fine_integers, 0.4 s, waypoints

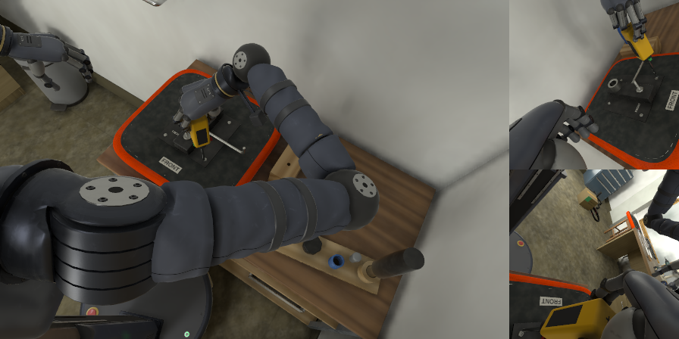R 417 -183 269, 18 20 -96, -57 82 6, 36, tips 16 21 124, 23 72 126, 6 73 125, -10 43 56, -22 42 51. L 441 131 300, 6 -9 -99, -54 84 -10, 61, tips 15 -9 125, 21 -85 126, 4 -85 125, -12 -86 122, -27 -88 109. Base. Camera 23 -361 902, 43 3 -90, 19 -98 6
41715,-18304,26945,-8611,27687,1954,3602,1582,2146,12418,2316,7213,12560,571,7282,12534,-996,4319,5610,-2187,4205,5091,44122,13113,29961,-8752,29802,-1532,6115,1462,-891,12467,2096,-8495,12570,411,-8518,12530,-1239,-8597,12163,-2720,-8775,10938,0,0,0

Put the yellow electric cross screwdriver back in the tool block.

41631,-18324,26932,-8594,27694,1939,2093,1561,5149,11423,2216,5613,12060,571,5882,12034,-1007,4342,5601,-2120,4125,5154,44069,13130,29969,-8750,29798,-1542,6118,1471,-858,12467,2093,-8574,12573,409,-8511,12535,-1243,-8577,12162,-2716,-8758,10943,1,-1,-3
